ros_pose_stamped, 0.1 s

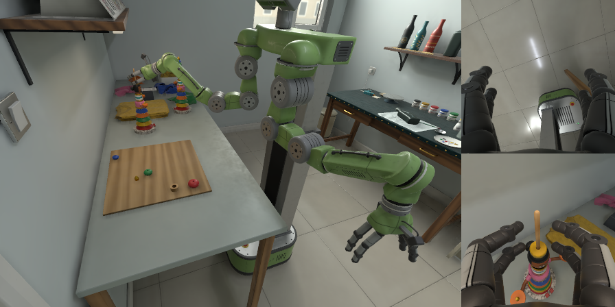R 612 -495 313, 74 -51 -43, -57 -82 0, 39, tips 18 -28 146, 18 28 146, -18 28 146, -18 -28 147. L 29 659 124, -2 19 -98, 93 -36 -9, 126, tips 18 74 147, 18 -74 147, -18 -74 147, -18 74 147. Base. Camera 556 833 664, -31 -77 -56, -94 35 4
right_pose: {position: {x: 0.6121, y: -0.4954, z: 0.3133}, orientation: {x: 0.806, y: -0.251, z: 0.511, w: 0.160}}
right_gripper: {position: 0.0394}
right_thumb: {thumb_x: 0.0184, thumb_y: -0.0278, thumb_z: 0.1464}
right_index: {index_x: 0.0184, index_y: 0.0275, index_z: 0.1464}
right_middle: {middle_x: -0.0184, middle_y: 0.0282, middle_z: 0.1464}
right_ring: {ring_x: -0.0184, ring_y: -0.0282, ring_z: 0.1468}
left_pose: {position: {x: 0.0292, y: 0.6592, z: 0.1239}, orientation: {x: -0.822, y: -0.562, z: -0.043, w: 0.084}}
left_gripper: {position: 0.1261}
left_thumb: {thumb_x: 0.0184, thumb_y: 0.0740, thumb_z: 0.1466}
left_index: {index_x: 0.0184, index_y: -0.0741, index_z: 0.1465}
left_middle: {middle_x: -0.0184, middle_y: -0.0741, middle_z: 0.1465}
left_ring: {ring_x: -0.0184, ring_y: 0.0741, ring_z: 0.1465}
base: {forward: 0.0000, left: 0.0000, turn_left: 0.000}

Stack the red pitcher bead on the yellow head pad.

right_pose: {position: {x: 0.6067, y: -0.4919, z: 0.3187}, orientation: {x: 0.806, y: -0.251, z: 0.511, w: 0.160}}
right_gripper: {position: 0.0403}
right_thumb: {thumb_x: 0.0184, thumb_y: -0.0281, thumb_z: 0.1465}
right_index: {index_x: 0.0184, index_y: 0.0282, index_z: 0.1465}
right_middle: {middle_x: -0.0184, middle_y: 0.0288, middle_z: 0.1463}
right_ring: {ring_x: -0.0184, ring_y: -0.0290, ring_z: 0.1470}
left_pose: {position: {x: 0.0293, y: 0.6592, z: 0.1239}, orientation: {x: -0.822, y: -0.562, z: -0.043, w: 0.085}}
